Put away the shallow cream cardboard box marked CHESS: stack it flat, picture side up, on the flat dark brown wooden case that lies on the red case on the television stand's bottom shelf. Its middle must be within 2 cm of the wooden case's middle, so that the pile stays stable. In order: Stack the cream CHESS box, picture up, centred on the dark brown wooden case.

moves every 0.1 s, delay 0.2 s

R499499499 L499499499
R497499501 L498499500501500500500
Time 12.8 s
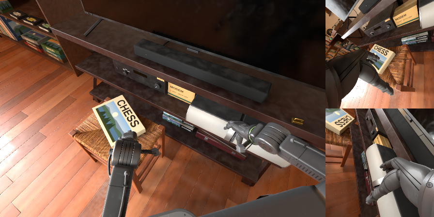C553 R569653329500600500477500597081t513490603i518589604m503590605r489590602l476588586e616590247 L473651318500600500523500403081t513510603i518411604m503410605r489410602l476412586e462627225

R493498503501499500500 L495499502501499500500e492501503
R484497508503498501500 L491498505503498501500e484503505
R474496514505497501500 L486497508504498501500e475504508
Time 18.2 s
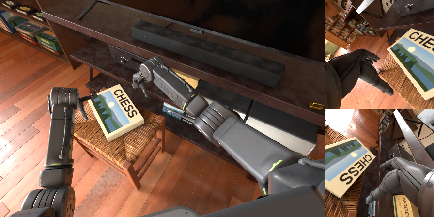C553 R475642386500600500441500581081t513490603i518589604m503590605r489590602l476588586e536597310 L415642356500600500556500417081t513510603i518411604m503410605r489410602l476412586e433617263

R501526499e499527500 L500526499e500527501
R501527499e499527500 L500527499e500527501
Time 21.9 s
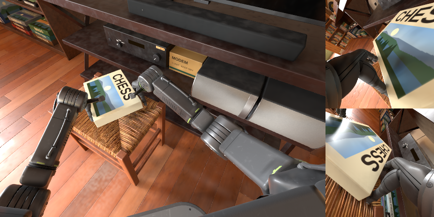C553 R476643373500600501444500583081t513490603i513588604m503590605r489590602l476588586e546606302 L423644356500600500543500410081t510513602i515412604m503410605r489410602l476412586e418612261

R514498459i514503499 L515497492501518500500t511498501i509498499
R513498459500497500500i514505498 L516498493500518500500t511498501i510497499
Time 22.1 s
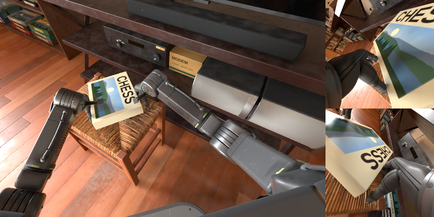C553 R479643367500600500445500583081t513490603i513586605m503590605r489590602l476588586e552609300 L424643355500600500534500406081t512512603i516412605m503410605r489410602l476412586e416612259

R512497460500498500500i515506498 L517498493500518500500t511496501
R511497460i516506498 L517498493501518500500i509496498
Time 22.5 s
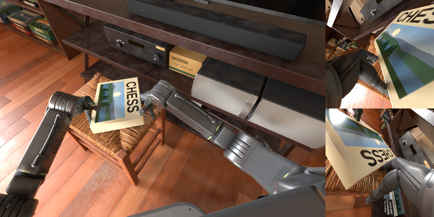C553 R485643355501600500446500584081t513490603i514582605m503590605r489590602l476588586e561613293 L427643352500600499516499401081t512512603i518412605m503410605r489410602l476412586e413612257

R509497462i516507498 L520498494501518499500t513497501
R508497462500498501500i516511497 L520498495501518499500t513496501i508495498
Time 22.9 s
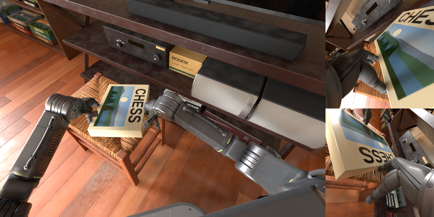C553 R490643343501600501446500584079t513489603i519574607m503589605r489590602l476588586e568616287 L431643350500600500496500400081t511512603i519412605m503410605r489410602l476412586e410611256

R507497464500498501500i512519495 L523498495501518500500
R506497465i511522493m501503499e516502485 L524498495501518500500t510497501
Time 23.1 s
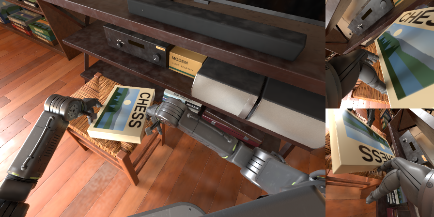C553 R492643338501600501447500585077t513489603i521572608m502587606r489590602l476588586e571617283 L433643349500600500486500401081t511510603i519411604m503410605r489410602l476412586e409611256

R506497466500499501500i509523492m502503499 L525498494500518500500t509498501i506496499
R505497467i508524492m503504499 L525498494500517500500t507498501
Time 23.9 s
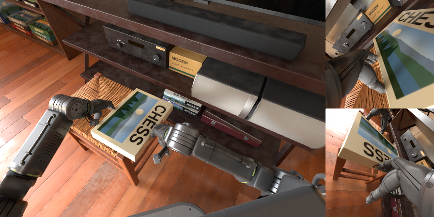C553 R498646319501600500448500585080t513489603i524578607m501587606r489590602l476588586e580619272 L443646348501600500455501411081t506504603i517409603m503410605r489410602l476412586e409610257

R497516497i502522491m506508498 L509517497t509502499i509501500
Ri501522490 L509514497
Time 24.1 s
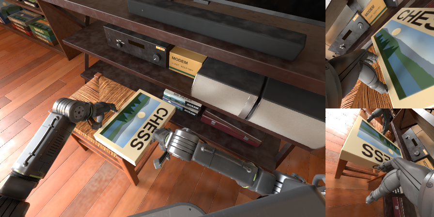C553 R498650317500600500448500585081t513489603i523579607m501586606r489590602l476588586e580619270 L444650348500600500453500412081t507505603i516409603m503410605r489410602l476412586e410611257

R497514500i501522489m507505499
Ri501523489 L508510497498503501500i511502501
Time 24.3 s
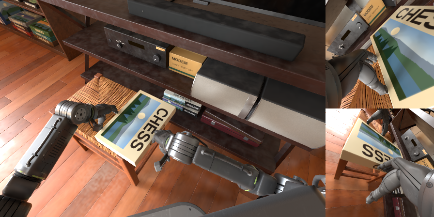C553 R498651318499600503448497585081t513489603i522582607m501591605r489590602l476588586e581619270 L444651349501600502452502412081t506505602i514409603m503410605r489410602l476412586e410611258

Ri500523488m508502501 L508510497t511501501i511503501
R496511502495498498500i499523488 Li512505502
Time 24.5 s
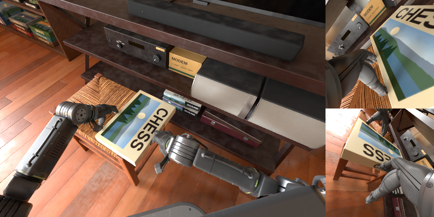C553 R498651318498600504448495585081t513489603i521583606m500592604r489590602l476588586e581619269 L444651349501600502452502412081t506506602i514409603m503410605r489410602l476412586e410611258

Ri499524487m509500502 Lt512501501i512507502
Ri498524487 Li512508503
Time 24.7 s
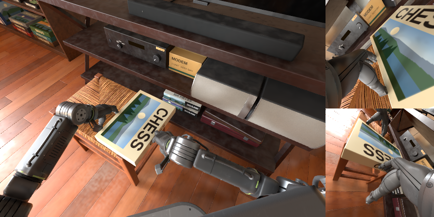C553 R498651318498600505448495585081t513489603i520584606m500593604r489590602l476588586e581619269 L444651349501600502452502412081t506506602i514410603m503410605r489410602l476412586e410611258

Ri498524486m510498502 Li514510503
Ri499524486m510497502 Li512511504
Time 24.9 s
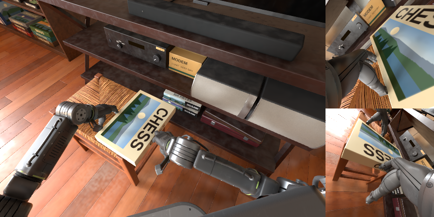C553 R498651317498600505449494586081t513489603i519585606m500593604r489590602l476588586e581620269 L444651349501600502452502412081t506506602i514411603m503410605r489410602l476412586e410611259

Ri500524486m511496502 Li512513504
R498510502i501524486m511495502 L507510497t512500501i512514504
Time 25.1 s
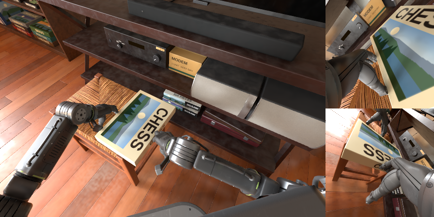C553 R498651317497600505449494586081t513489603i516586605m500593604r489590602l476588586e581620269 L444651349501600502452502412081t506507602i514411603m503410605r489410602l476412586e410611259

R502510499493499498500i502524486 L503510498i513515504
R507507497494501500500t500505501i504501499m502494500r500495500l500497502 L499507501t512500501i513514503
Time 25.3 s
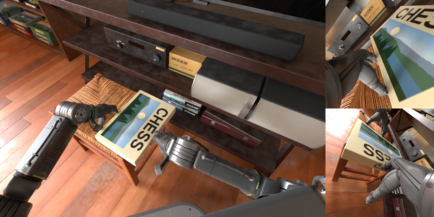C553 R498651317497600505449494586081t513489603i515587605m501593605r489590602l476588586e581620269 L444651349501600502452503412081t507507602i514411604m503410605r489410602l476412586e410611258

R514502493495503503500i504495501m498495499 L493500504i513514503
R517501492495505505500t500505501i503495502r500495500l500497502 L490492505
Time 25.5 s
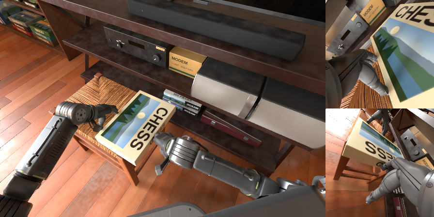C553 R499653316498600502449497586081t513490603i514590604m506590606r489590602l476588586e582619267 L444652349502600502452502412081t510508602i517413605m503410605r489410602l476412586e411611258

R516500495494508508500t500506500i501496500m498497499r500495500l500496502 L487477507t499501501i506507501
R512499499493511510500i500499499m499496500r500495500 L485462505501499501500t495503500i497492499
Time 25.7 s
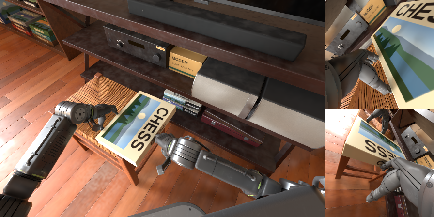C553 R501654315496600500451498587078t513494604i517585606m505585606r490585602l476585587e585618265 L443653349501600500451501413078t518508603i526423607m503410605r489410602l476412586e410610258

R508499503492514512500i500499499m499496500l500497502 L481454503504495499500i492486497
R507500506492516513500i500502499 L475455500506490498500t496501500i491487497
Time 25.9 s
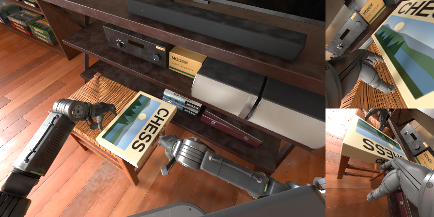C553 R504653314492600497455499589073t513497604i517582606m504583605r490583602l476583588e587617263 L440649350500600500450500413078t517509604i529426607m503410605r489410602l476412586e409608260

R506500507492517515500e505499489 L469462497509486497500t498501500i494493498
R506500507492517515500m500499500 L466470495510483497500i496495498
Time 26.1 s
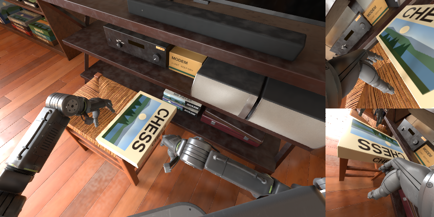C553 R505653314484599493462500593068t513499604i517579607m503581605r490580602l476582589e588617261 L437641351501600502453502412081t514510603i523417606m503410605r489410602l476412586e406607259

R506500508492518515500t500503501i500507498 L465476494510481496500
R506500507491518515500t500508501i500504499m500498500 L466479495510482497500
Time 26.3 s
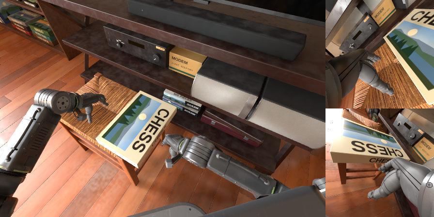C553 R505653315475596490471502596068t513499604i517579607m503580605r490580602l477580590e589617259 L432635351502600507460508408081t513511603i520413605m503410605r489410602l476412586e403606255

R506500507491518515500t500499500i501503498m501500500 L470482495509484497500
R506500507491517515500 L477486496508488498500
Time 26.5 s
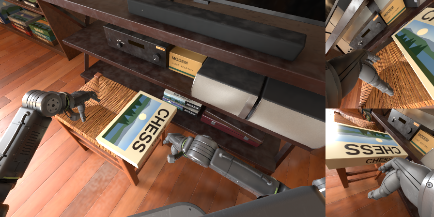C553 R506653317466594489480505598067t513500605i517581607m503580605r490580602l477580590e589617257 L427631350503599513471514405081t513511603i518414605m503410605r489410602l476412586e401607251

R506501507491517515500m500501500 L484490496505491498500
R506501507491517515500t500498500 L490493498503494499500
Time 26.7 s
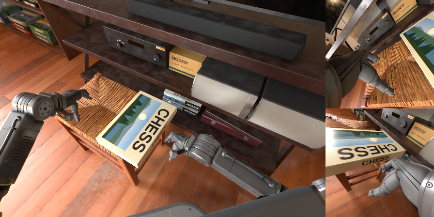C553 R507653318457590488490509599065t513502605i517581607m503579605r490580602l477580590e589618255 L422628350504598519479519404081t513511603i518414605m503410605r489410602l476412586e400607248

R506501507490517515500i500503498
R505500507490517515500i500503498 L498498499501499500500
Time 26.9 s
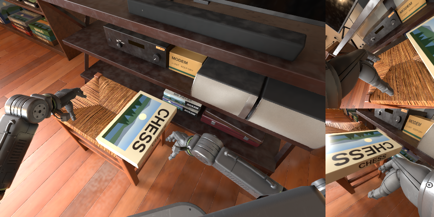C553 R507653319449585488498513599068t513499604i518580607m504580605r490580602l477580590e589618252 L419627349504598522484522404081t513511603i518415605m503410605r489410602l476412586e399607247

R505501507490517515500t500507501i500505499m500498500
R505501507490517515500t500516500i499500500m500496500
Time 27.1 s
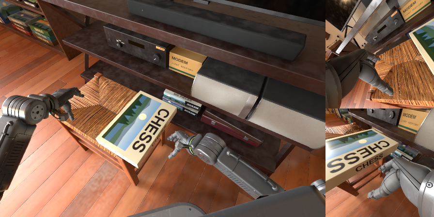C553 R508653320440579488506519598068t513499605i518579607m503580605r490580602l477580590e588619250 L418626349504597522486523404081t513511603i518415605m503410605r489410602l476412586e399607247

R505501506489517515500t501526499i500493501m500493500
R505501506489516515500t501523498i500490502m500494500
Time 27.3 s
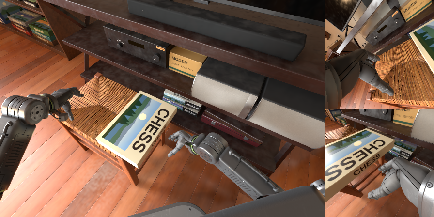C553 R508653322433574490514526596065t513502605i518581607m503579605r490580602l477580590e587619248 L418626349504597523486523404081t513511603i518415605m503410605r489410602l476412586e399607246

R505501506488516515500t500486499i501503498m500504500
R505501506488516515500i500507497m500506500
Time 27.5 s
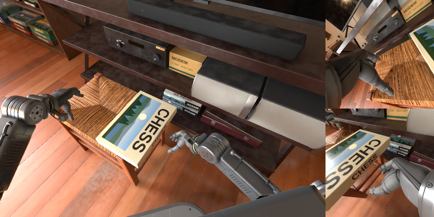C553 R509653323426567492520533592045t513518605i517577608m503575605r490580602l477580590e585620246 L418626349504597523486523404081t513511603i518415605m503410605r489410602l476412586e399607246

R505500506488516515500t499478500
R504501506488516515500i500503498
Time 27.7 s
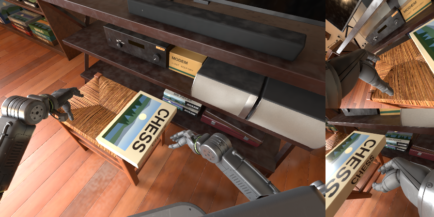C553 R509653324420560495525541588049t513514605i518577608m503576605r490580602l477580590e584621245 L418626349504597523486523404081t513511603i518415605m503410605r489410602l476412586e399607246

R503501505488516514500i500500499
R501501505487516514500
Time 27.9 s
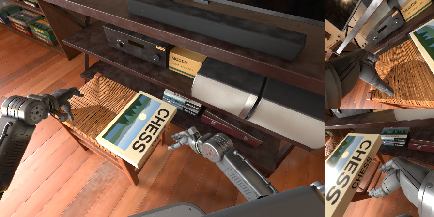C553 R510653325415553498529549582066t513501605i517580606m503579605r490580602l477580590e582621243 L418626349504597523486523404081t513511603i518415605m503410605r489410602l476412586e399607246

R499501504487515514500
R498501503487515514500e486505494
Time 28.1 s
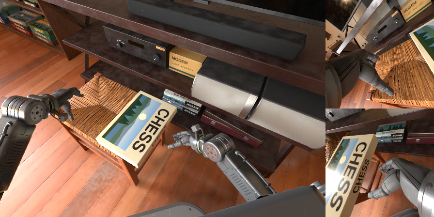C553 R510653326411545503531557576068t512499604i518580605m503580605r490580602l477580590e580622241 L418626349504597523486523404081t513511603i518415605m503410605r489410602l476412586e399607246

R496501502486515514500
R495501501486515514500
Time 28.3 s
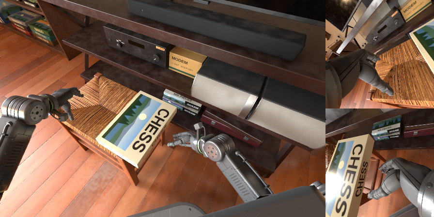C553 R510653327408538507533565568068t512499604i518580605m503580605r490580602l477580590e577623240 L418626349504597523486523404081t513511603i518415605m503410605r489410602l476412586e399607246

R495501501486515514500
R495502502486515514500
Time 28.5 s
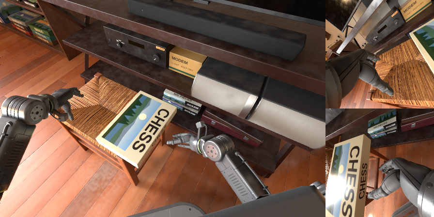C553 R509653328406532512533573560068t512499604i518580605m503580605r490580602l477580590e575624239 L418626349504597523486523404081t513511603i518415605m503410605r489410602l476412586e399607246

R495501502486514514500
R494501502485514514500e491502499
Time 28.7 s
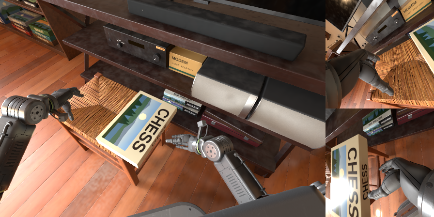C553 R508653328405526518531580551068t512499604i518580605m503580605r490580602l477580590e572625238 L418626349504597523486523404081t513511603i518415605m503410605r489410602l476412586e399607246

R494501501485514514500e497501501
R494501501485514514500e503499504
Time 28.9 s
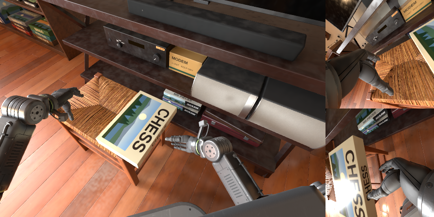C553 R508653329405520524528586542068t512499604i518580605m503580605r490580602l477580590e569625237 L418626349504597523486523404081t513511603i518415605m503410605r489410602l476412586e399607246

R494501501485514513500e500500503
R494500502484514513500e496501502
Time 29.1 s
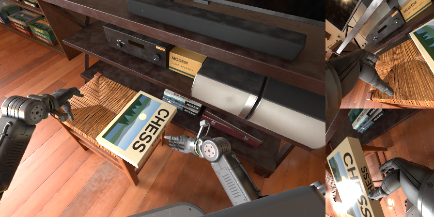C553 R506653329406514530524591532068t512499604i518580605m503580605r490580602l477580590e569625238 L418626349504597523486523404081t513511603i518415605m503410605r489410602l476412586e399607246

R494500502484513513500e496501503
R495500502485513513500e496502502
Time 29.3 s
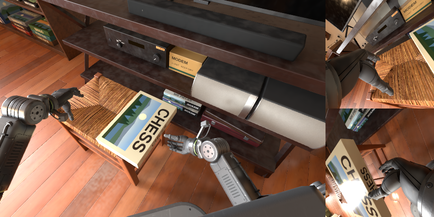C553 R506653330407510536520595523068t512499604i518580605m503580605r490580602l477580590e569626238 L418626349504597523486523404081t513511603i518415605m503410605r489410602l476412586e399607246

R495500501487511511500e497501502
R496500501489509509500e500501502
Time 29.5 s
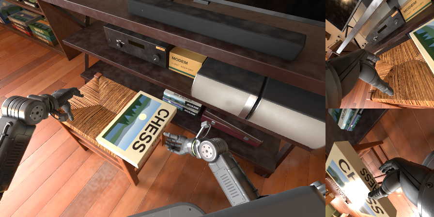C553 R505653330410507543514598513068t512499604i518580605m503580605r490580602l477580590e568626238 L418626349504597523486523404081t513511603i518415605m503410605r489410602l476412586e399608246

R497500500492507506500e503500504 L500499500
R499500500495504504500
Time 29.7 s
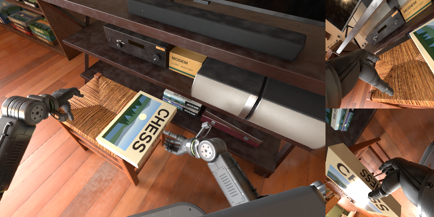C553 R504653331412505548508600505068t512499604i518580605m503580605r490580602l477580590e568626239 L418626349504597523486523404081t513511603i518415605m503410605r489410602l476412586e399607246

hold
hold
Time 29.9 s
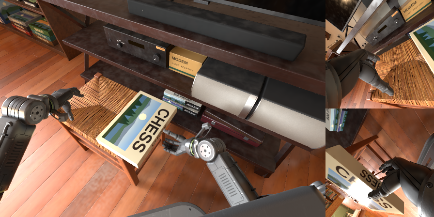C553 R503653331414504551504600500068t512499604i518580605m503580605r490580602l477580590e569626239 L418626349504597523486523404081t513511603i518415605m503410605r489410602l476412586e399607246

hold
R496500499
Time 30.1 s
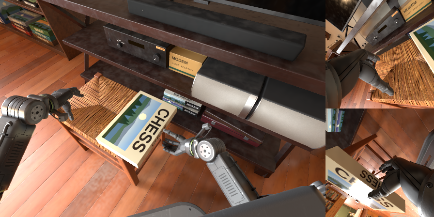C553 R503653331415504552503600498068t512499604i518580605m503580605r490580602l477580590e569626239 L418626349504597523486523404081t513511603i518415605m503410605r489410602l476412586e399607246

R491501500
R483501505
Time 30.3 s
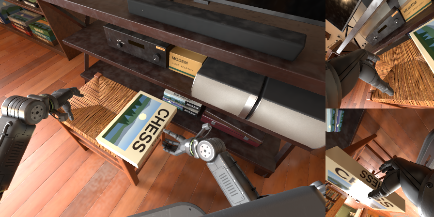C553 R503653331414504552503600498068t512499604i518580605m503580605r490580602l477580590e569626239 L418626349504597523486523404081t513511603i518415605m503410605r489410602l476412586e399607246

R477500511t500503500i500496500m500497500r500497500l500497501e489504518
R473499515t500505500i500494500m500495500r500495500l500495502e492503526
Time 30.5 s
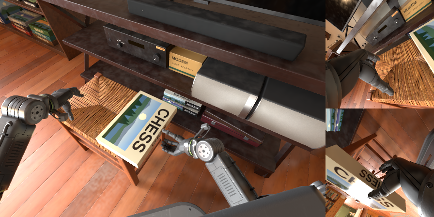C553 R501654331414504552503600498068t512499604i518580605m503580605r490580602l477580590e567626240 L418626349504597523486523404081t513511603i518415605m503410605r489410602l476412586e399607246

R472499516t500505500i500494500m500495500r500495500l500495501e495502529
R477499513t500505500i500494500m500495500r500495500l500495500e494502524
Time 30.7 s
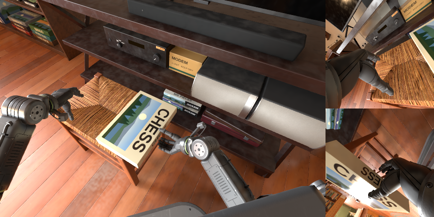C553 R497653334414503552503600498063t512501604i517576605m503577605r490578602l477576591e566627244 L418626349504597523486523404081t513511603i518415605m503410605r489410602l476412586e399607246

R483499510t500505500i500494500m500495500r500495500l500496500
R490500505t500505500i500494500m500495500r500495500l500495500
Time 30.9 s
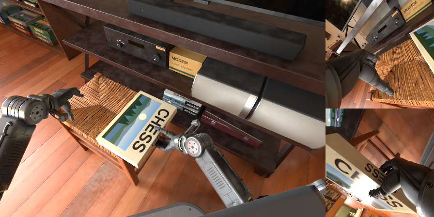C553 R492653336414503552503600499057t513504604i517573605m503574605r490575602l477573592e565627248 L418626349504597523486523404081t513511603i518415605m503410605r489410602l476412586e399607246

Rt500505500i500495500m500495500r500495500l500495500
R499500500t500505500i500495500m500495500r500495500l500495500
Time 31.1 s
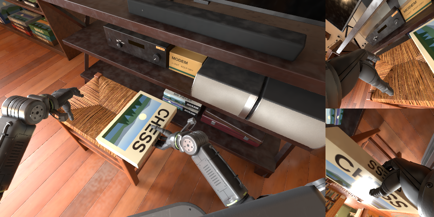C553 R490653338414504552503600499050t513507604i517569605m503571605r490571602l477570592e564628250 L418626349504597523486523404081t513511603i518415605m503410605r489410602l476412586e399607246

Rt500505500i500495500m500495500r500495500l500495500
Rt500504500i500495500m500495500r500495500l500495500
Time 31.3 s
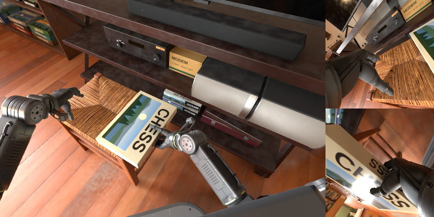C553 R490653338414504552503600498045t513510604i517566605m503568605r490569602l477566592e563628250 L418626349504597523486523404081t513511603i518415605m503410605r489410602l476412586e399607246

Rt500504500i500501500m500495500r500495500l500495500
Rt500504500i500502500m500495500r500495500l500495500
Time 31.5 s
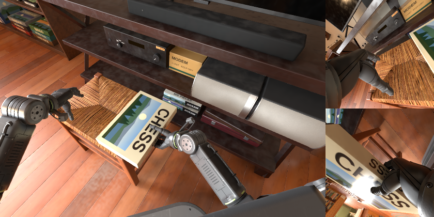C553 R490653338414504552503600498039t513512604i517564605m503565605r490565602l477564592e563628250 L418626349504597523486523404081t513511603i518415605m503410605r489410602l476412586e399607246

Rt500499500m500495500r500495500l500501500
Rt501507499i500496499m500499499r500495500l500499500
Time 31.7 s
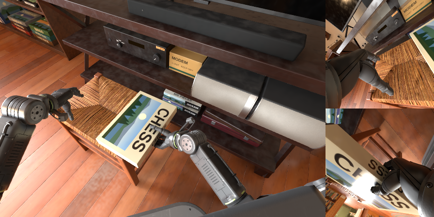C553 R490653338414504552503600498039t512512605i517565605m503563605r490563602l477562592e563628250 L418626349504597523486523404081t513511603i518415605m503410605r489410602l476412586e399607246

Rt502520496i500489499m500497499r500498500
R501496499501500501500t503533491i500483497m500494498r500496499
